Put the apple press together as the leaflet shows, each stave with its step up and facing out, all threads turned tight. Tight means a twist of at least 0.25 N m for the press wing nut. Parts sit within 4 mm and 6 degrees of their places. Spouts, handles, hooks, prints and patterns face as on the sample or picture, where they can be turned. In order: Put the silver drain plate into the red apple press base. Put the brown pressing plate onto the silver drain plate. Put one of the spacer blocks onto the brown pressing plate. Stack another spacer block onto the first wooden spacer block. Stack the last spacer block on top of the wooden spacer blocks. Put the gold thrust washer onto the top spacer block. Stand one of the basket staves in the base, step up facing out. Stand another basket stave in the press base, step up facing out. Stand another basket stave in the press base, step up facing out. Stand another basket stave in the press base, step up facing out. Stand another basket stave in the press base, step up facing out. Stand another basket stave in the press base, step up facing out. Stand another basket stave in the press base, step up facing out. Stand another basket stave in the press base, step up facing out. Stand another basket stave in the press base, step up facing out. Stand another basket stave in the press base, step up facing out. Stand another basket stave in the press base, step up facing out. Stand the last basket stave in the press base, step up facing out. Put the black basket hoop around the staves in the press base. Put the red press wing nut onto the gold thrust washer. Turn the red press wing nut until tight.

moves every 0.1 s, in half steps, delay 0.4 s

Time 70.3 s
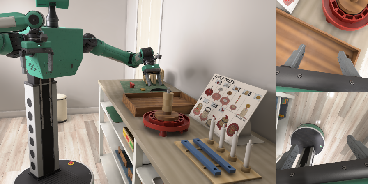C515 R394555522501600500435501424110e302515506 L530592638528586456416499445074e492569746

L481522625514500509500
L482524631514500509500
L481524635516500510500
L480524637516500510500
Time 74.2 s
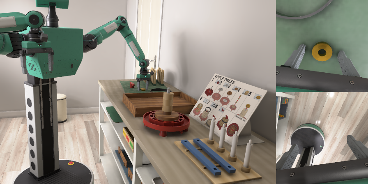C515 R394555522500600500435501424110e302515506 L514630759500600500417500444074e462500775

L498498500500500500460
L498498500500500500490
L498498500500500500490
L498498500500500500490
hold
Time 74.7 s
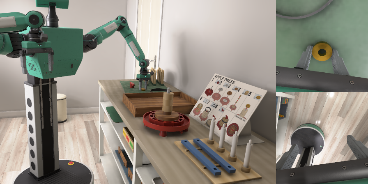C515 R394555522500600500435501424110e302515506 L514630759500600500417500444043e462500775

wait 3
L498482501e489494504
L499466498e483484504
L500446482e480472499
L503436462e483468494
L509442426e498478489
L512454394e515492487
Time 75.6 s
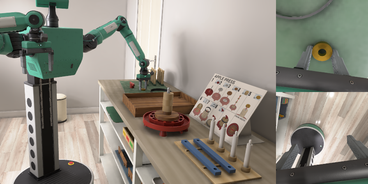C515 R394555522500600500435501424110e302515506 L514630759500600500417500444043e461500775

L517462375
L518462371
L518460369
L516460368
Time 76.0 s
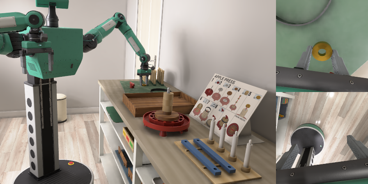C515 R393555522500600500435501424110e302515506 L516618751500600500417500444043e458494774

L516460368
L517462373
L515468393
L512474414
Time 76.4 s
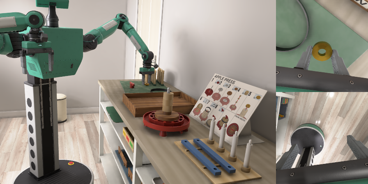C515 R394555522500600500435500424110e302515506 L520610720500600500417500444043e467500771

L509476426
L511476429498500500500e536692480
L511476425e541702448
L512472414
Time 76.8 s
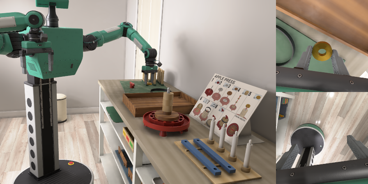C515 R394555522500600500435501424110e302515506 L523604698500600500417500444043e475514770

L513470400
L515466384
L516462370e566558357
L517460366e565504369
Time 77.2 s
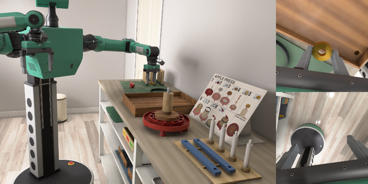C515 R394555522501600500435501424110e302515506 L526599682500600499417499444043e483548765

L516458368e562464383
L516458370e556442392
L518460371496500499500e548432392
L520460369e540422392
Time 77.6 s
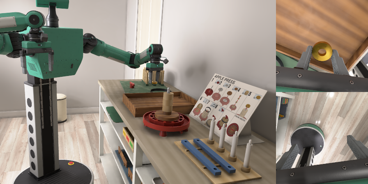C515 R394555522500600500435500424110e302515506 L530592655499600500417499444043e499569732

L518460369e530418388
L518462371e520420381
L520462371e507434374
L520462371
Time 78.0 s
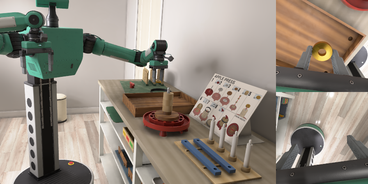C515 R394555522500600500435501424110e302515506 L534584627500600500417500444043e509555708

L519464373
L518466377
L516476395
L512496421
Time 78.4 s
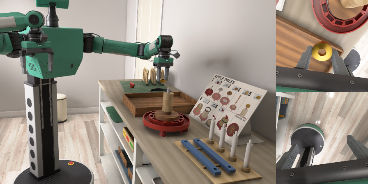C515 R394555522500600500435501424110e302515506 L538577602500600500417500444043e512543689

L509518453
L506534481
L504534499
hold
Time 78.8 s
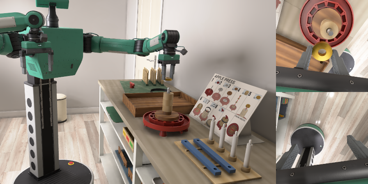C515 R394556522500600500435501424110e302515507 L542570576500600500417500444043e506535661

hold
hold
hold
hold
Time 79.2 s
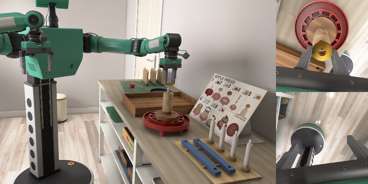C515 R394556522500600500435501424110e302515507 L543575569500600499417500444043e503536653

hold
L501500506
hold
L499498506
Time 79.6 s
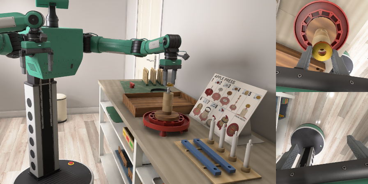C515 R393556522501600500435501424110e302515507 L543575569500600499417500444043e503536653

hold
hold
L499506504
L497516505
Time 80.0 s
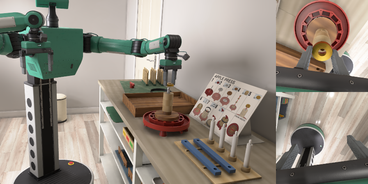C515 R393556522501600500435501424110e302515507 L543575570500600499417499444043e503536654

L497522505
L497522503
L500526502
L499528504
L499526504
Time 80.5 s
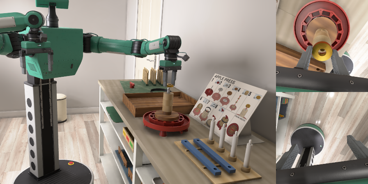C515 R393556522501600500435501424110e302515507 L542578570500600499417499444043e503538655

L499518504
hold
hold
hold
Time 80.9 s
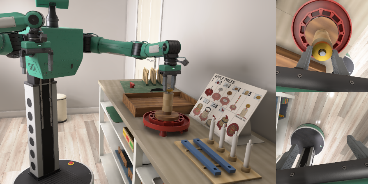C515 R393556522501600500435501424110e302515507 L543584570500600499417499444043e504541655

hold
L497500503500500500531
hold
hold
hold
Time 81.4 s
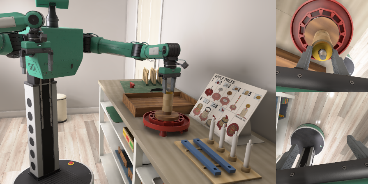C515 R393556522501600500435501424110e302515507 L543586570500600499417500444043e504541655

hold
hold
L500482502500500500466
L499466504
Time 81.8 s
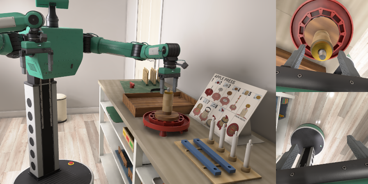C515 R393556522501600500435501424110e302515507 L542586570500600499417500444074e504542655

L497448514
L494444527498502500500
L489460557498504500500
L486484587500504500500
L481502617501506502500
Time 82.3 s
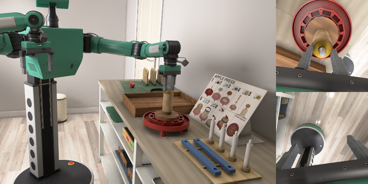C515 R393556522501600501435501424110e302515507 L542581570500600499417500444040e503540655

L477508632500506502500
L476510638500506500500
L474510640502508500500
L474510640501508502500
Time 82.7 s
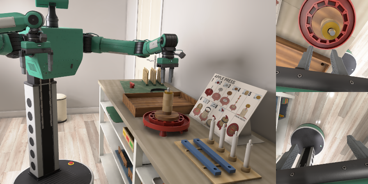C515 R393556522501600501435501424110e302515507 L540575586501600498415500447040e510539674

L474510638501508502500
L474510638501506502500
L474510638501506502500
L474510638500508500500
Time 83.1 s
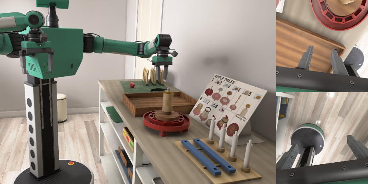C515 R393555522501600500435501424110e302515507 L535577611501600499413500451040e512543696

L474510638500508500500
L474510638502508500500
L474510638501506502500
L474508636501506502500
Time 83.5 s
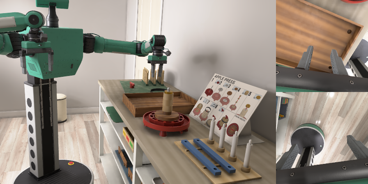C515 R394555522501600501435501424110e302515507 L530579643501600498410500456040e505544732

L474508636502508500500
L474510636500508500500
L472508635500506500500
L473508633502506500500
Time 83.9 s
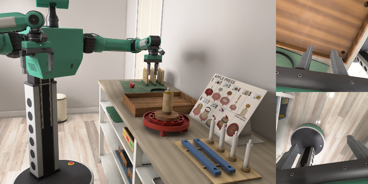C515 R394555522500600500435501424110e302515506 L525581668500600499408500460040e494541752

L473508633502508500500e392460567
L475508634500508500500e390462557
L475508634500506500500e390466548
L474508636502506500500e394472539
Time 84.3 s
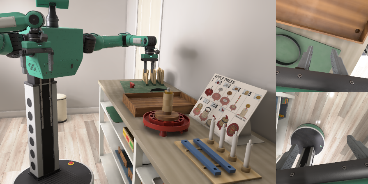C515 R394555522500600500435501424110e302515506 L520583700500600499406500465040e468529778

L474508636502508500500
L475508634500508500500
L475508634500506498500
L475508634500506498500e419492512
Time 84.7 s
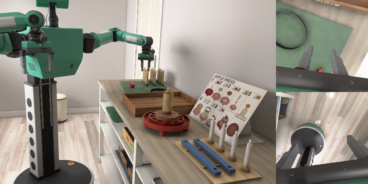C515 R394555522500600500435501424110e302515506 L515585729500600499405500470040e444522789

L474508636502508500500e430498508
L475508634502508500500e443502505
L475508632502506500500e452502503
L477508624502506499500e463502502
